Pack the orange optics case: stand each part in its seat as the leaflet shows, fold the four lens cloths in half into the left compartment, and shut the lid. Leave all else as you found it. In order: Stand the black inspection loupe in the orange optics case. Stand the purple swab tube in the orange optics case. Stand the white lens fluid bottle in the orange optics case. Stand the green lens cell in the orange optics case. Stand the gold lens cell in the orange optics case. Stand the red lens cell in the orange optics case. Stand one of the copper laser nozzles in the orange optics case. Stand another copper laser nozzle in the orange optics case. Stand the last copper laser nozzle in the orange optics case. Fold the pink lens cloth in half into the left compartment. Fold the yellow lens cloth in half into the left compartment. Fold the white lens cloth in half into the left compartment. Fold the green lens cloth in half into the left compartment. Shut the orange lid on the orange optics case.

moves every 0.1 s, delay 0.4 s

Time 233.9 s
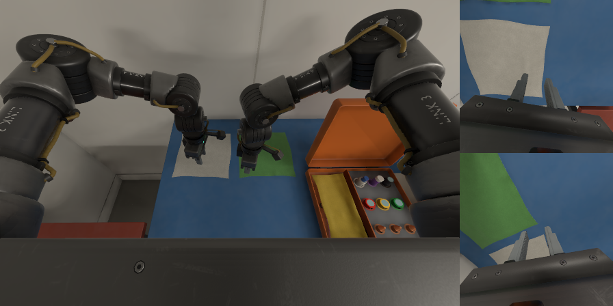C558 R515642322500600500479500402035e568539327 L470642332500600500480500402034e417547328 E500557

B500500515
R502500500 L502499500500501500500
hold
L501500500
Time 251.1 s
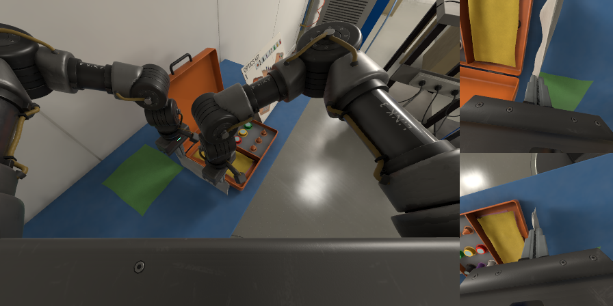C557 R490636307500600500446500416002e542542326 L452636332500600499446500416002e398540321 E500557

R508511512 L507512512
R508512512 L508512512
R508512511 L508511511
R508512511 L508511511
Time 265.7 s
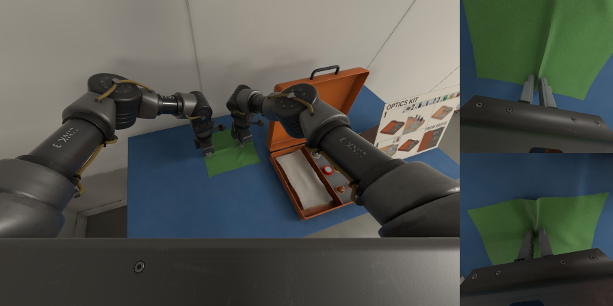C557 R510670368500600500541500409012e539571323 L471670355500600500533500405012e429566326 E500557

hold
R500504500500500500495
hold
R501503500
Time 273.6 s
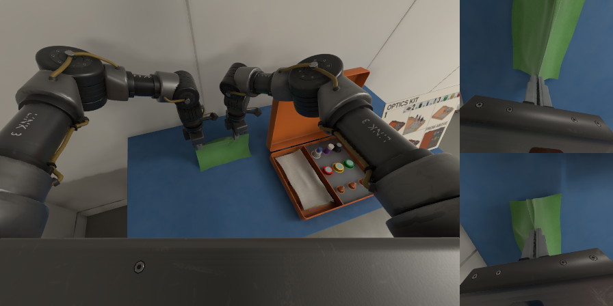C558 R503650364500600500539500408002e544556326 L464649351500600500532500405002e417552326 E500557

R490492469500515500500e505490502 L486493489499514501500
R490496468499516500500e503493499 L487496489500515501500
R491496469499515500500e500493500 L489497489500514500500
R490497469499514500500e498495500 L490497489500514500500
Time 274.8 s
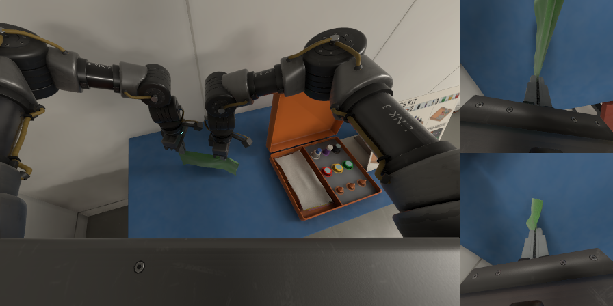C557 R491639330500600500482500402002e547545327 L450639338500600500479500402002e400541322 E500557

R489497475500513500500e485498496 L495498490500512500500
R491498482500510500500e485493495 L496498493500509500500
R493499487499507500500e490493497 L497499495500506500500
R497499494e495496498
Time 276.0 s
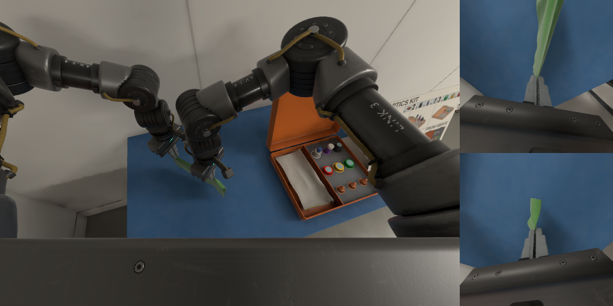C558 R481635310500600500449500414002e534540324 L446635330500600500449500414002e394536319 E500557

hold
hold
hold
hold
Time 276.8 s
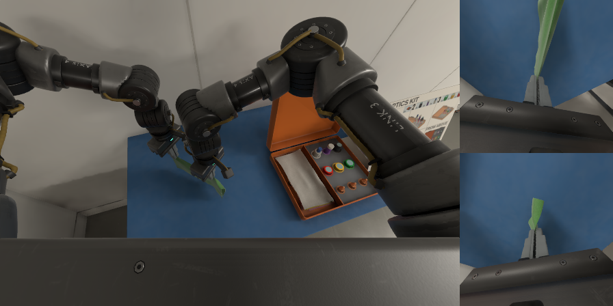C557 R481635310500600500449500414002e534540324 L446635330500600500449500414002e394536319 E500557

hold
hold
hold
hold
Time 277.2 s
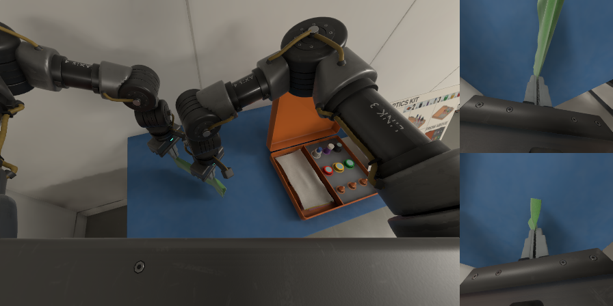C557 R481635310500600500449500414002e534540324 L446635330500600500449500414002e394536319 E500557

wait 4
B500500499
B500500493
B500500482
B500500469
R503500500 L502499500500501501500 B500500458
L503499500 B500500448
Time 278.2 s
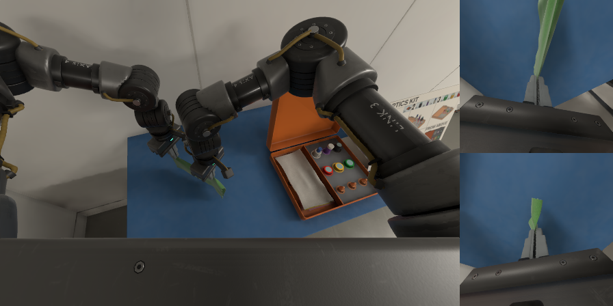C557 R481635310500600500449500414002e534540324 L446635330500600500449500414002e394536319 E500557

R502500500 B500500439
L501500501 B500500434
B500500428
R501500500500501500500 B500500426
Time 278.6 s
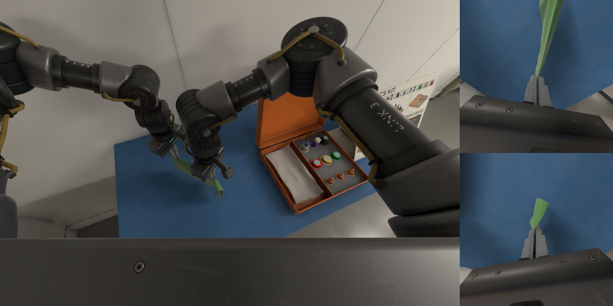C557 R482635310500600500449500414002e532540325 L446635330500600500449500414002e392536317 E500557

B500500425
L501499499 B500500426
B500500427
B500500432
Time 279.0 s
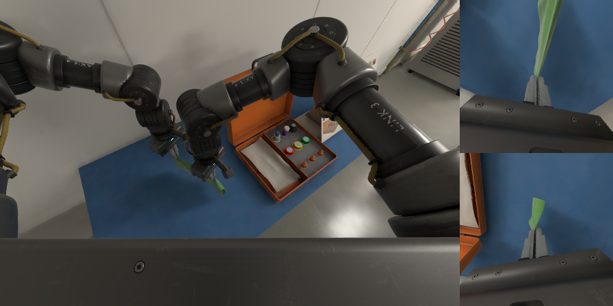C558 R482635310500600500449500414002e532540325 L446635331499600500449500414002e392536316 E500557

B500500440
R499499499 B500500449
B500500459
L498500499 B500500469
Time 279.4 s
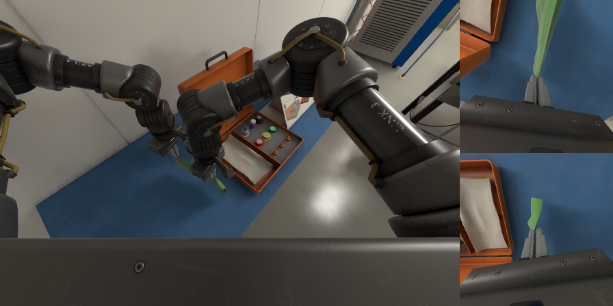C558 R482635310500600500449500414002e532540325 L446635331499600500449500414002e392536316 E500557

B500500481
B500500492
R499500499 L498500500
hold
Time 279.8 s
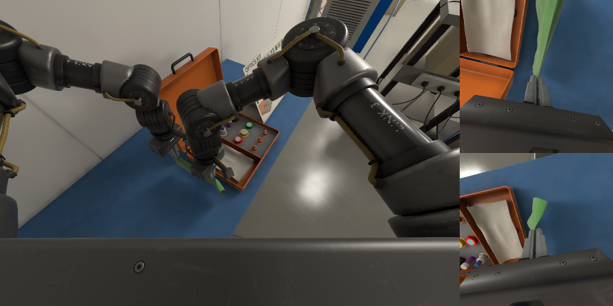C558 R481635310500600500449500414002e533540324 L446635331499600500449499414002e394536318 E500557

hold
hold
R501500500 L501500500
hold
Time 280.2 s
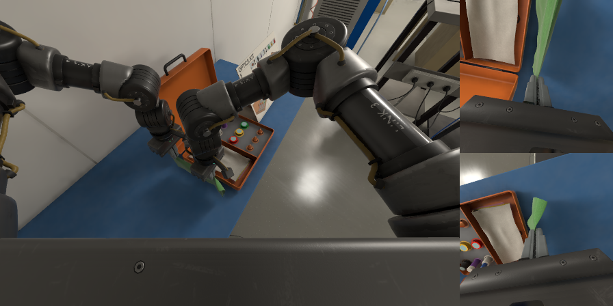C558 R481635310500600500449500414002e534540324 L446635330499600500449500414003e395536319 E500557

hold
hold
hold
hold
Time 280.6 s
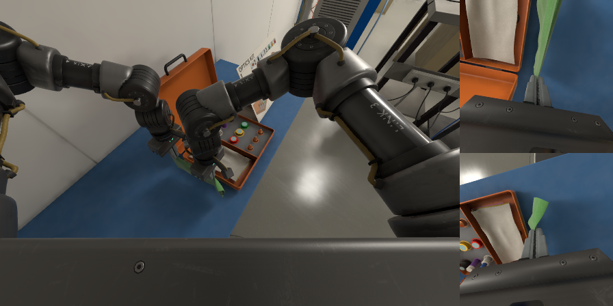C557 R481635310500600500449500414002e534540324 L446635330499600500449500414003e394536319 E500557

hold
hold
hold
hold
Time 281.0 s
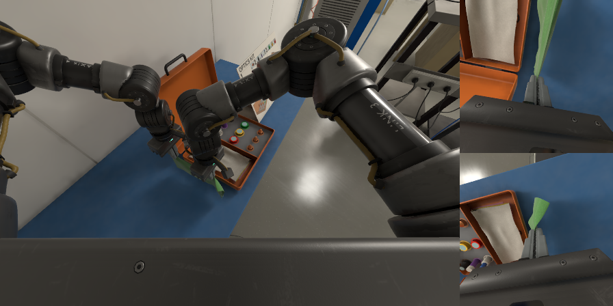C557 R481635310500600500449500414002e534540324 L446635330499600500449500414003e395536319 E500557

hold
hold
hold
hold
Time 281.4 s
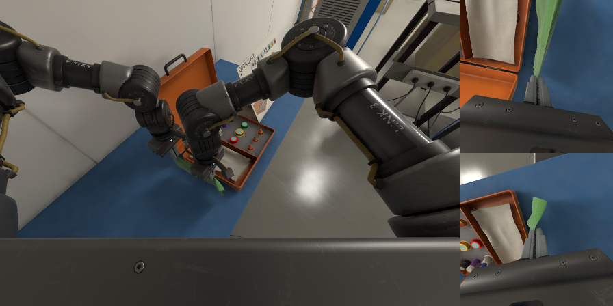C557 R481635310500600500449500414002e534540324 L446635330499600500449500414003e395536319 E500557

hold
hold
R503504504 L503504504
R505508508 L505508508
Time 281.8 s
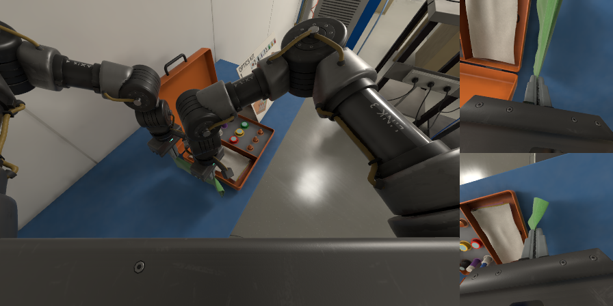C557 R481635310500600500449500414002e534540324 L446635330499600500449500414003e395536319 E500557

R507511511 L507510511
R507511512 L507511513
R507511512 L507511512
R507511511 L507511511
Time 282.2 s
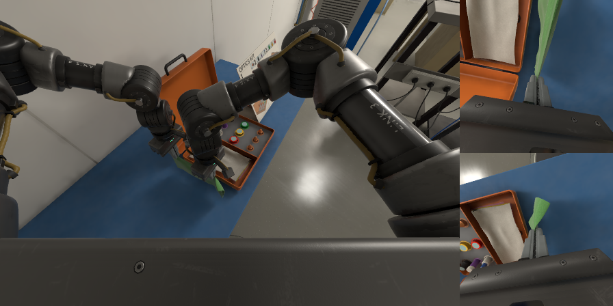C557 R482636311500600500449500414002e535541324 L447636332499600500449500414003e395537319 E500557

R507511512 L507511512
R508511512 L507511512
R508511512 L507511513
R507511512500501500500 L507511513
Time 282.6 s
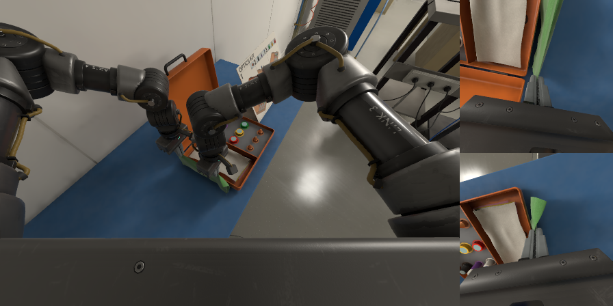C558 R485641316500600500449500414002e538544325 L449641337499600500449499414003e399540321 E500557

R507510512 L508511512
R507509512 L507509512500501500500
R508509512 L507509513
R509509512499500501500 L508509513
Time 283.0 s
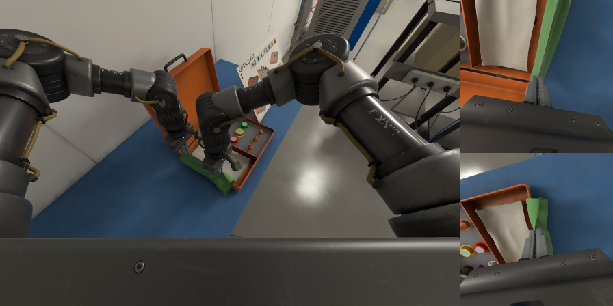C558 R488646321500600500449500414002e541547326 L452646342499600500449499414003e404544323 E500557

R509509513 L509508513500500500500
R508508514 L508507513499500501500
R508507514499500500500 L508507513
R508507513499500501500e506501501 L508507514
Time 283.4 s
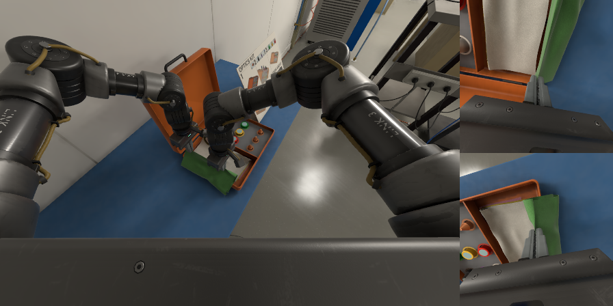C557 R491650326500600499448500415002e543550326 L455650347499600499448499415003e409547325 E500557

R509507513499500501500 L509506514499500500500
R509506514499500501500 L509507514
R509506514 L509507514499500501500
R509506514499500501500 L508506514499500501500
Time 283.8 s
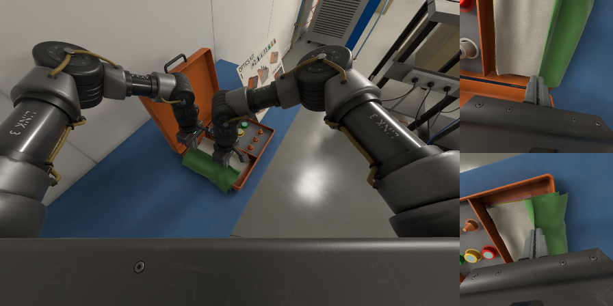C557 R494654332499600498448498414002e546552327 L459654353498600498448497415003e416550326 E500557

R509506514498500501500 L508505514499500501500
R508505513498500501500 L508505514499500501500
R508504512498500501500 L508504513498500502500
R508503512 L507504512
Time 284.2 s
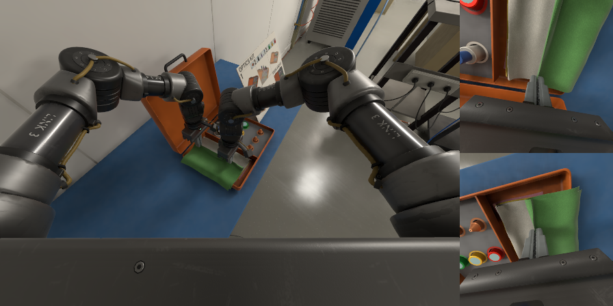C558 R498656338498600496448496414002e549553327 L463656359498600496448495415003e425554327 E500557

R508503511499500501500 L506503511499500501500
R506503510498500501500 L506502509499500501500
R504502507 L504502507499500501500
R503501505 L503501505499500501500
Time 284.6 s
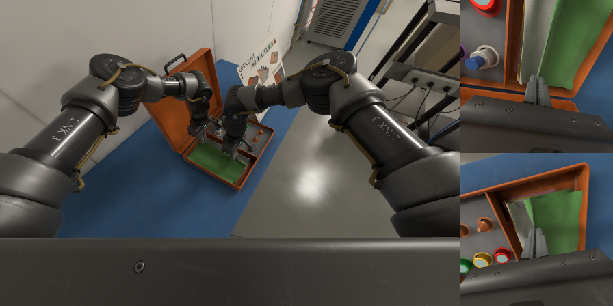C558 R501658344496600493449492415002e551555327 L466658365496600493448492415003e436557327 E500557

L502500503
hold
hold
hold
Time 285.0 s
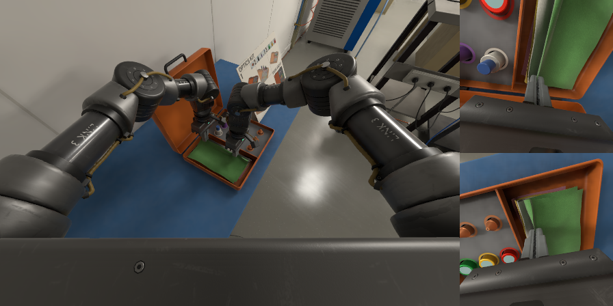C558 R504659347495599491449490415002e552556327 L468660369495600492449490415003e445560326 E500557

R500500500500500501518 L499500500500500500518
hold
L500500500
hold
hold
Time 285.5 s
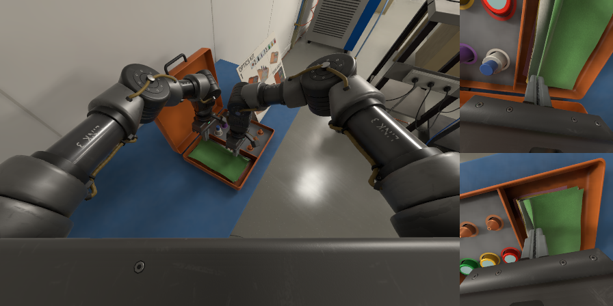C557 R504660348495600491449490415002e552557327 L469660369494599491449490415003e448561325 E500557

hold
hold
hold
R500493500501500499500 L500493500501500499500
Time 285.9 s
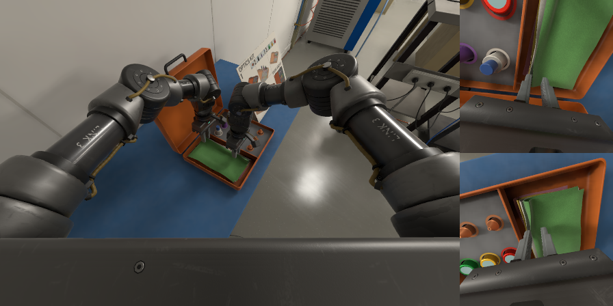C557 R504660348494599491449490415020e553557327 L469660369494599491449490415021e448561325 E500557

R500486500502500498500 L500485500502500498500
R500478499503500498500 L500475500504499497500
R502473498504500497500e503475501 L500469498505498497500
R509470496505499497500 L500463496505495495500
R518472493504497497520 L501461493504492493520
R528480489502496499500 L501464491503488491500
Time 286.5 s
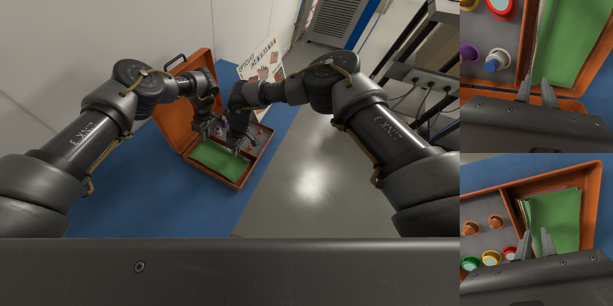C558 R504657348496600493449491415020e552554327 L468657369496600493448492415021e444558326 E500557

R533489486501495500500 L502470489501486491500
R536494485500495500500 L502473489500485491500
R536495486500495500500 L502474489500485491500
R537496486500495500500e535490495 L501473489501485491500
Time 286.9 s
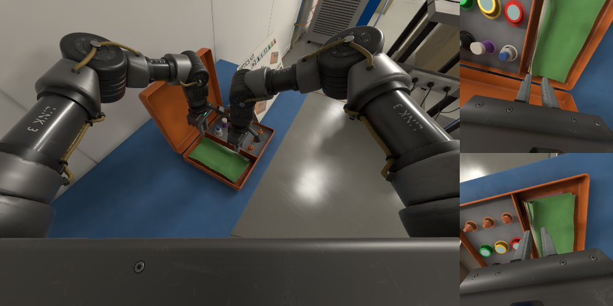C557 R508645346500600499450499413020e557544328 L469642368503600500454502411021e428546328 E500557

R536496485500495499500 L501473489501485492500
R536495485499494499500 L501473489500486492500
R536496486499494500500 L501474490500486491500
R537497487500494500500 L501473491500485491500
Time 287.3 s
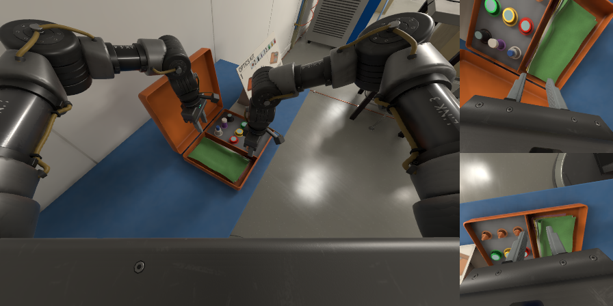C558 R522641340500600500457500410040e573540328 L469630363516599504475508403041e412541325 E500557

R537498487500494500500 L500473492501485491500
R537498487500494500500e532493487 L499472494501485491500
R536498486499494500500e533495485 L498472497500486492500
R536498487500494500500e537504482 L496471501500486491500
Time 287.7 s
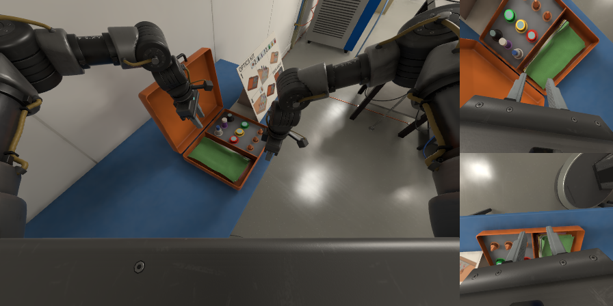C557 R538639335500600500465500406040e588536325 L470618359526596510498511401041e400538321 E500557

R537499487500494500500e540508479 L495471504501485491500
R538499488500493500500 L494469508501485491500
R538499487500493499500 L493469510501485492500
R535499488500494499500e533507476 L491470512501485492500
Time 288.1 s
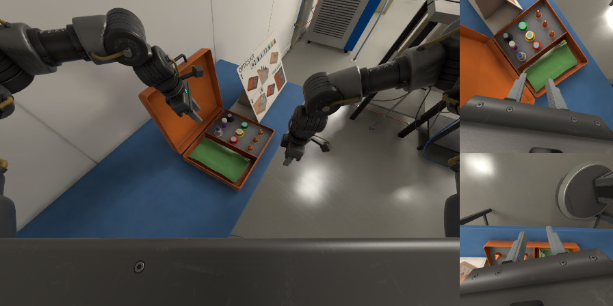C557 R554639329500600500473500404040e603534319 L470606356535592518522511403041e391535317 E500557

R532499489500494500500e532511474 L490469515501485491500
R529500490499495500500e526506477 L490468516501485491500
R524500492499496500500 L489468516501485491500
R516499495500497500500 L489469516501486492500
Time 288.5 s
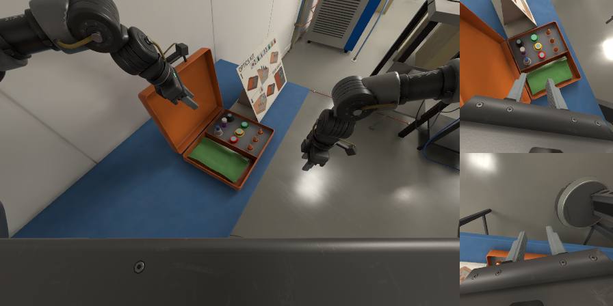C557 R570638324500600500483500402040e619536309 L467593359542586528544508410041e383532312 E500557

R511499496 L487470517501485492500
R505499498 L484474520501485492500
L479481524501486492500
L475490526501489493500
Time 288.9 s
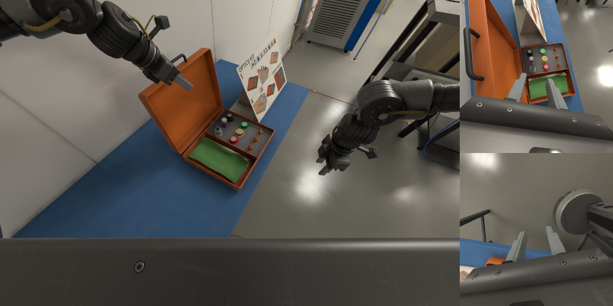C557 R582638320500600500490500400040e630539300 L463580366545580539563503422041e378529308 E500557

L473499526501491495500
L475504523500494496500
L480505519500496497500
L483505516501496498500
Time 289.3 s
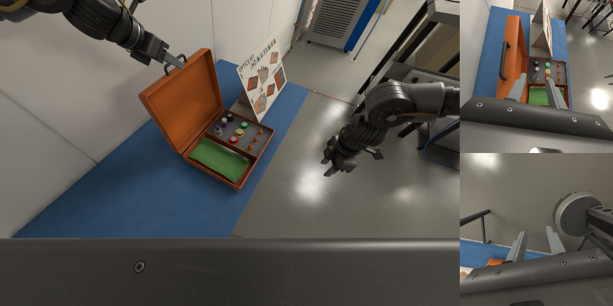C557 R585638319500600500492500400040e633539297 L456569374545574550578495438041e375527306 E500557

L486504513501497499500
L490503510500497499500e498500498
L493502506
L496501503
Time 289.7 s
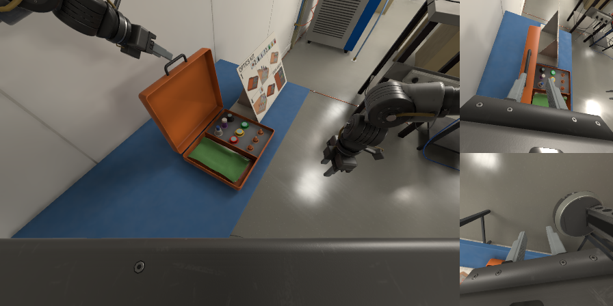C558 R585638319500600500492500400040e633539297 L446570384544571554583490445041e372531304 E500557

hold
hold
hold
L503504503500500500497
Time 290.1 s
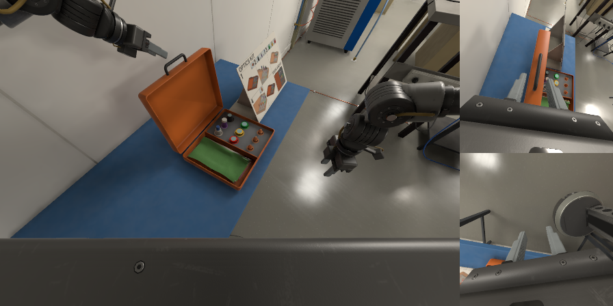C558 R585638319500600500492500400040e633538297 L441571388543571556585489449041e371531303 E500557

L506508506500500500494
L509512508
L510514510501500500496
L511514510501500500500
L509514510500500500496
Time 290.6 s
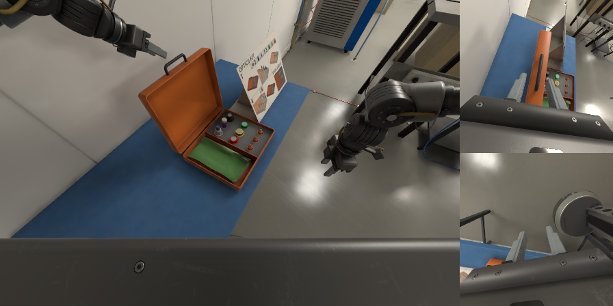C557 R585638319500600500491500400040e633538297 L441572389543570556585489449041e372531304 E500557

L508512508
L507509507500500500497
L505507505
L504505504
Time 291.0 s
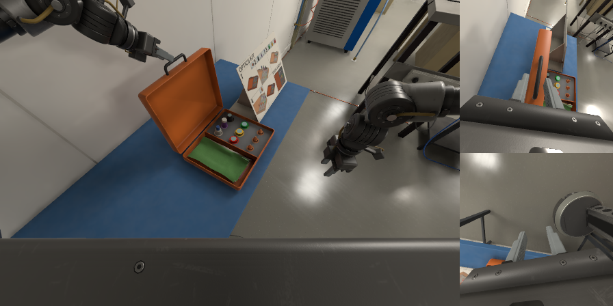C558 R585638319500600500491500400040e633538297 L445577393543570557585489449031e375534307 E500557

L502503502
hold
hold
L500499500501500500476
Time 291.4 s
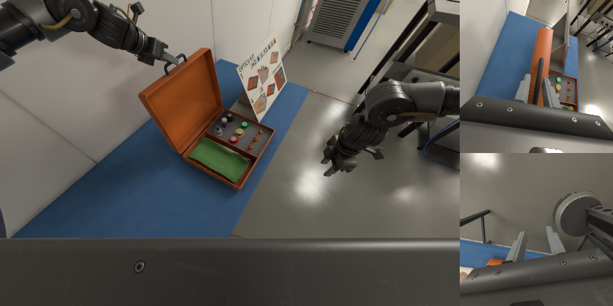C558 R585638319500600500491500400040e633538297 L448582396543571556585489449024e379537310 E500557

hold
hold
hold
L498500500
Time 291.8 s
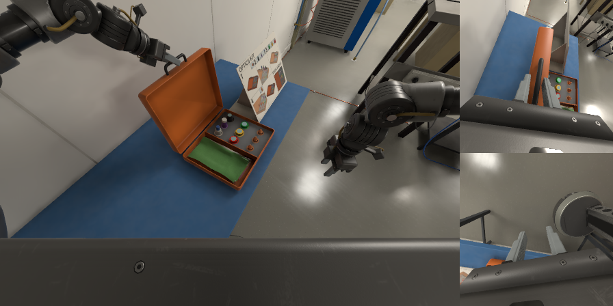C557 R585638319500600500491500400040e633538297 L449583397543570556585489449024e379537310 E500557

hold
hold
hold
L501500499
